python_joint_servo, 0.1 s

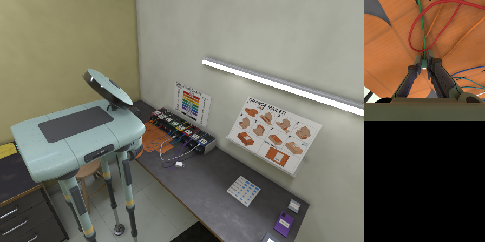R joints -114 88 87 122 -90 -93 108, 477 327 796, 1 0 -100, 90 -44 1, 11. Torso joints 609. Base. Camera -204 -777 1808, 63 56 -55, 70 -71 8
arm.servo_j([-1.984, 1.544, 1.515, 2.132, -1.574, -1.624, 1.879])
arm.gripper.move(0.011)
torso.move(0.609)
base.move(0.000, 0.000, 0.000)

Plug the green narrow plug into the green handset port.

arm.servo_j([-1.973, 1.564, 1.493, 2.244, -1.612, -1.629, 1.657])
arm.gripper.move(0.000)
torso.move(0.607)
